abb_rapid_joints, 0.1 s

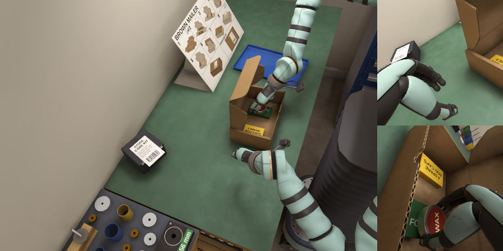R joints 91 37 -121 105 22 -33 87, 445 -55 36, 21 -12 -97, 47 88 0, 48, tips 13 7 104, 18 67 105, 3 67 105. L joints 7 42 -8 126 71 -87 60, 403 228 122, -4 -35 -94, -100 10 0, 36, tips 12 -15 105, 18 -63 105, 3 -63 105. Torso joints 336. Base. Camera 273 698 996, 34 -49 -81, -90 -41 -13
T_ROB_R: MoveAbsJ [90.9,37.4,-121.5,104.7,21.9,-33.0,86.5], vmax, fine, tool0;
T_ROB_R: g_MoveTo 47.6;
T_ROB_R: Set_thumb [13.0,7.2,104.4];
T_ROB_R: Set_index [17.9,67.3,105.3];
T_ROB_R: Set_middle [3.1,67.4,105.3];
T_ROB_L: MoveAbsJ [6.6,42.2,-7.5,125.9,71.2,-86.9,59.7], vmax, fine, tool0;
T_ROB_L: g_MoveTo 35.7;
T_ROB_L: Set_thumb [12.4,-15.1,104.9];
T_ROB_L: Set_index [17.8,-63.3,105.4];
T_ROB_L: Set_middle [3.3,-63.4,105.2];
Set_torso [336.4];
Set_base [0.0,0.0,0.0];

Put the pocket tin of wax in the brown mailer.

T_ROB_R: MoveAbsJ [90.9,37.5,-121.5,104.6,21.8,-32.9,86.5], vmax, fine, tool0;
T_ROB_R: g_MoveTo 32.7;
T_ROB_R: Set_thumb [14.0,13.2,104.4];
T_ROB_R: Set_index [16.9,64.3,105.3];
T_ROB_R: Set_middle [3.1,65.4,105.4];
T_ROB_L: MoveAbsJ [8.9,39.6,-10.9,126.3,66.8,-89.2,65.0], vmax, fine, tool0;
T_ROB_L: g_MoveTo 42.2;
T_ROB_L: Set_thumb [12.4,-10.1,104.9];
T_ROB_L: Set_index [17.8,-68.3,105.4];
T_ROB_L: Set_middle [3.3,-68.4,105.2];
